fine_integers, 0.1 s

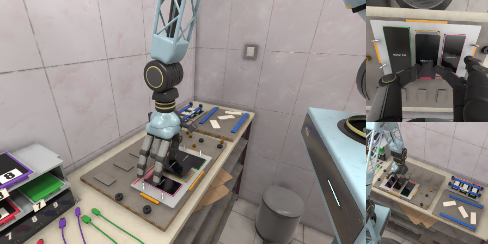R 541 -39 66, -1 0 -100, 17 98 0, 28, tips 0 -25 175, 30 97 176, 0 27 178, -30 97 176. Camera 309 418 447, 33 -84 -43, -93 -37 1
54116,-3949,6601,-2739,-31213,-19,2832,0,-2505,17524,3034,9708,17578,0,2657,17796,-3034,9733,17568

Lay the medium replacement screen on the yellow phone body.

53514,-3951,5670,-2613,-31227,-15,1390,0,-1294,17075,3034,9745,17558,0,637,17101,-3034,9771,17548
